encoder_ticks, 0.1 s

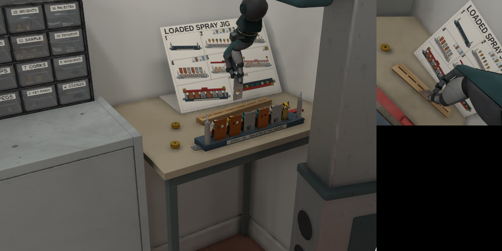R joints -10 69 112 -25 -12, 475 80 129, -19 -16 -97, 92 33 -23, 0, tips 20 33 126, 21 45 119, 5 35 72. Torso joints 942. Base. Camera -722 516 551, 89 -20 -42, -23 -97 -2
1937,2830,3327,1760,1912,0,20,33,126,21,45,119,5,35,72,942,0,0,2048

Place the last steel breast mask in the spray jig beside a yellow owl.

1977,2802,3405,1721,1873,0,21,39,125,20,42,117,5,35,72,942,0,0,2048
